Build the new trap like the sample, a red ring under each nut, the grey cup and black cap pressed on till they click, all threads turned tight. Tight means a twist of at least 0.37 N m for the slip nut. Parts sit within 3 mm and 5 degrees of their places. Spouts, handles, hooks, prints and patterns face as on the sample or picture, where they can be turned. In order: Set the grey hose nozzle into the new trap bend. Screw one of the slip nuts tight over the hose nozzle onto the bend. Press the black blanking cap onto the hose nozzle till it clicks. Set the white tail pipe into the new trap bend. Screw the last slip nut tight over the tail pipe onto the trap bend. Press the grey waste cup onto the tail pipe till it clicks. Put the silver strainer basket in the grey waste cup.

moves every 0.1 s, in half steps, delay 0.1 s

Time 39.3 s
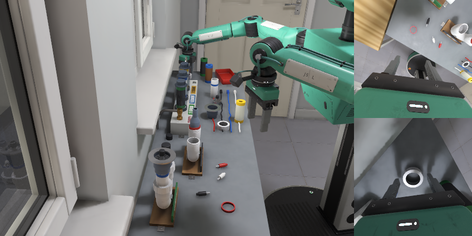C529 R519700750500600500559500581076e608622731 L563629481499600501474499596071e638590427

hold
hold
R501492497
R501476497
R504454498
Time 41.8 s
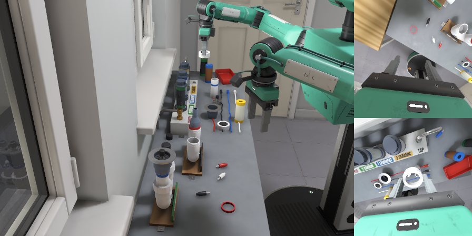C529 R538642679500600500518500598053e612611733 L563629481500600501473499596071e638590428

R493496388500480500500
R494496390500480500500e430470455
R493496388498478501500
R494494390498478501500
R494496390500480500500
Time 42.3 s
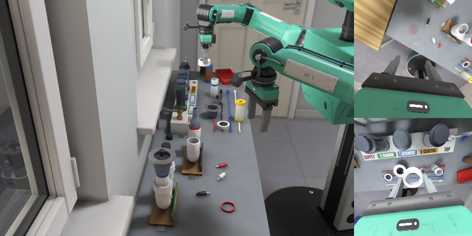C529 R536641648500600500498500600053e594604722 L563629481499600501473499596071e638590427

R494494390500480500500
R493494388498478501500e431480427
R491496389498478501500e436478423
R490494392498478501500e437482416
R488494392498478501500e442484411
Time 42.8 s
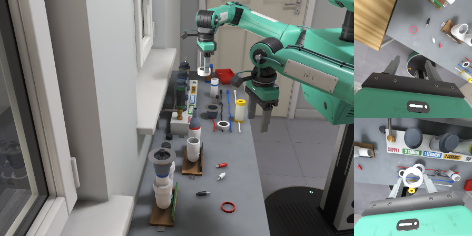C529 R533640617500600500477500597053e575599702 L563629481499600501473499596071e638590427

R486494393500482500500
R484494394501484502500
R484494392499484503500
R482492393498484501500
R480492394498484501500e468492396
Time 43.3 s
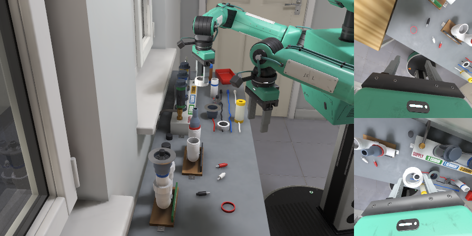C529 R529639586500600500461500592053e560595677 L563629481499600501473499596071e638590427

R480492394498484501500e475490391
R478492394499484503500e481494391
R480494398499484503500e486502391
R482504414498486501500e492506406
R485516437498488501500
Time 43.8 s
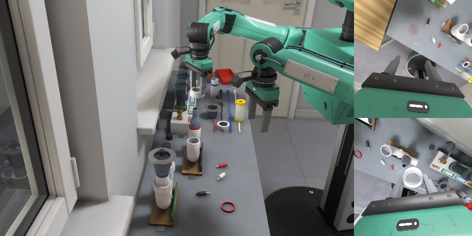C529 R523638556501600500447500585053e554593647 L563629481499600501473499596071e638590427

R493528466
R498534490
R501522502
hold
hold
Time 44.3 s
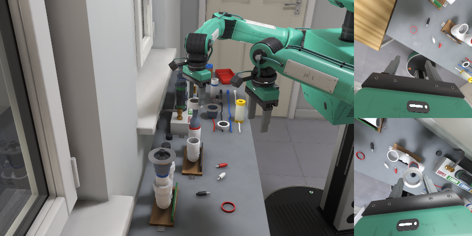C529 R521644550500600499444501583053e553597638 L563629481499600501474499596071e638590427

R503498501
hold
hold
R500498506
R501500508
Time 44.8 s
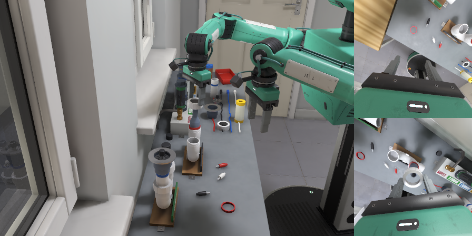C529 R521644549500600500444500583053e553597637 L563629481499600501473499596071e638590427

hold
hold
hold
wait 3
R503512503501500502500
R504528505
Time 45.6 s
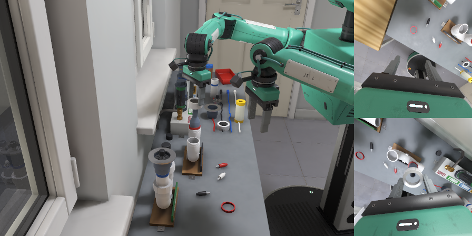C529 R521645550500600500444500583053e553597638 L563629481499600501474499596071e638590427

R504540505
R503546503
R503548501
R503546503
R502540504
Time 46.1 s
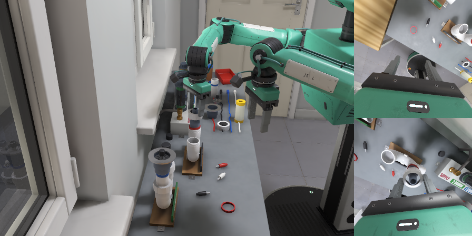C529 R522657550499600500444500583053e552603639 L563629481499600501473499596071e638590427

R502534504
R501522502
R503512501
R503510503
R502510504
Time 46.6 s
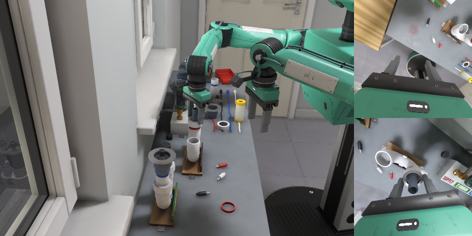C529 R522665550499600500444500583053e551607639 L563629481499600501474499596071e638590427

hold
hold
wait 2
R503502501
R503504501
R503506501
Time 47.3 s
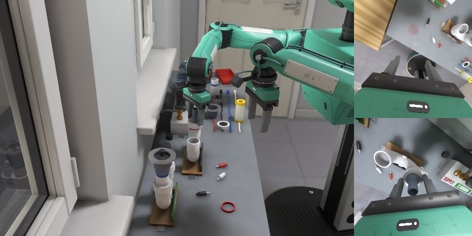C529 R522666550499600500444500583053e551608639 L563629481499600501473499596071e638590427

R502508504502500499500
hold
R502504504
hold
hold
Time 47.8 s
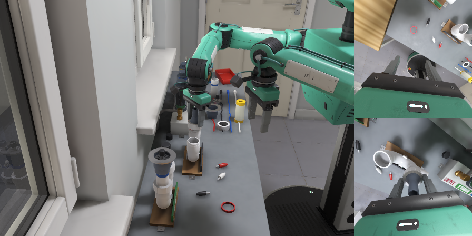C529 R522667550499600500444500583053e551608639 L563629481499600501473499596071e638590427

hold
R502494504
R502488504
R502482504
R501482502
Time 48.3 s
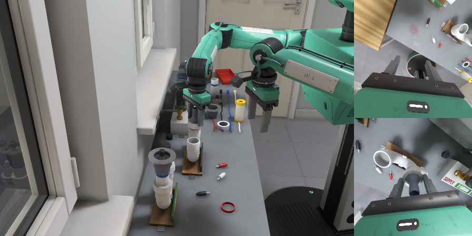C529 R522666550500600501444499583053e551608639 L563629481499600501474499596071e638590427

hold
R500502500
R500508500
R501510502
hold
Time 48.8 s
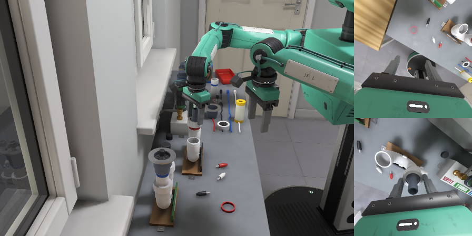C529 R521665550500600501444499583053e551607639 L563629481499600501474499596071e638590427

hold
hold
hold
R503502503
R505506502
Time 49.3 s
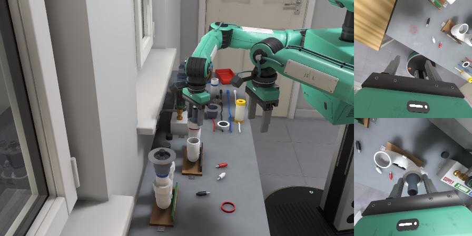C529 R521666550500600501444499583053e551608639 L563629481499600501474499596071e638590427

R505508502
R503508501
hold
hold
R503500501
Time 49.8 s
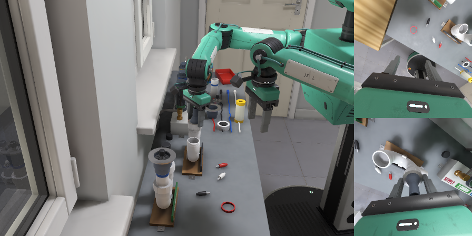C529 R522667550500600501444499583053e551608639 L563629481499600501474499596071e638590427

hold
hold
hold
R501506502
R501514502
hold
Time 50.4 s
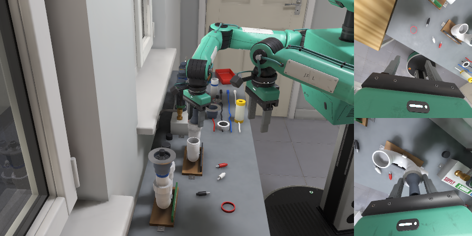C529 R522668550500600501444499583053e551609639 L563629481499600501474499596071e638590427

R503508503
hold
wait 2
R503508503500546500500
R503508503500590500500e501496497
R502508504500608500500e501496497
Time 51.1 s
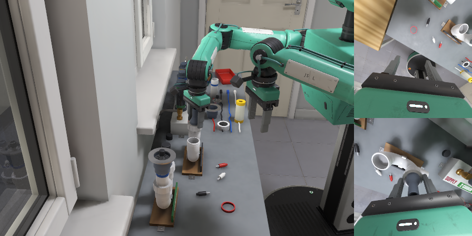C529 R522668550499600501456499590053e551609639 L563629481499600501473499596071e638590427

R502508506500610500500e500496496
R502506506500612500500
R502506506498606501500
R503506507498580501500
R503506507500554500500
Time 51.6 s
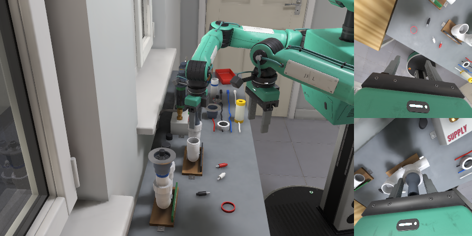C529 R522668549500600501551499586053e551606638 L563629481499600501473499596071e638590427

R504506509500542500500
R504506509500538500500
R504506509500538500500
R504506509500544500500
R504506509501570502500
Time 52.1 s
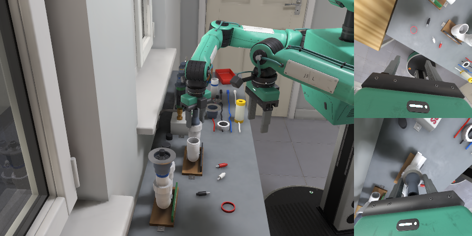C529 R522668549501600500581499558053e551606638 L563629481499600501473499596071e638589427

R505506511501596502500
R505504511501608502500e502490499
R506504510501606502500e502488499
R507504512503580501500
R507504512503552501500
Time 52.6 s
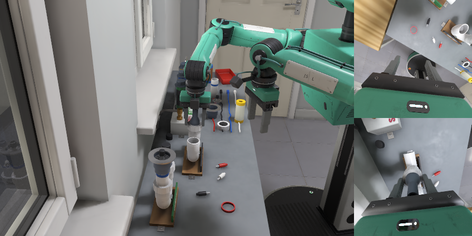C529 R521669549501600499598499479053e552603638 L563629481500600501473499596071e638590427

R509504511504540500500
R509504511504538500500
R509504511504538500500
R509504511504544500500
R509504511504568498500
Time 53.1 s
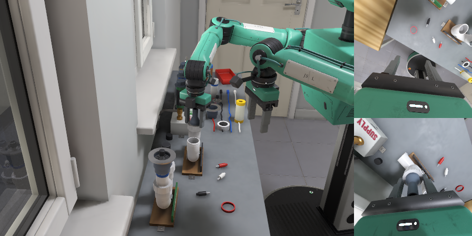C529 R521669549500600498581499442053e552602639 L563629481500600501473499596071e638589427

R511504511504594498500
R511504511504608498500
R510502509503610497500e504484488
R512502508503610497500
R512502508503606497500
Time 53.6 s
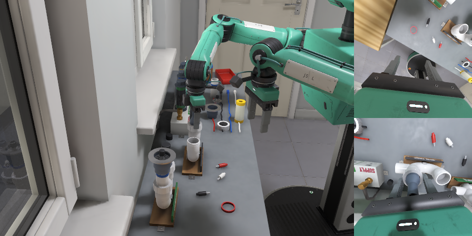C529 R521669550499600498511498401053e552599638 L563629481500600501474499596071e638589427

R511502506503580497500
R509502507501554497500
R509502507501542497500
R509502505501538497500
R509502505501538497500
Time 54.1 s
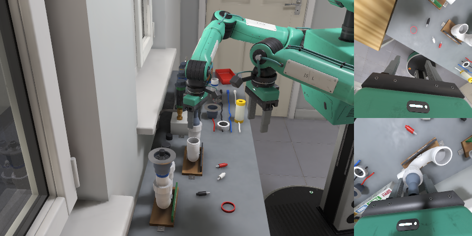C529 R521669550498600499447498415053e553595637 L563629481499600501474499596071e638590427

R509502505501538497500
R509500505501540497500
R509500505501540497500
R509500505501540497500
R509500505501540497500
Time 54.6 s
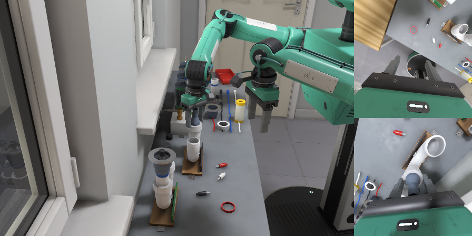C529 R521669550498600499422498438053e554594637 L563629481500600501473499596071e638590427

R508500503499538498500
R508500503499538498500
R508500503499540498500
R508500503499540498500
R506500504499538498500
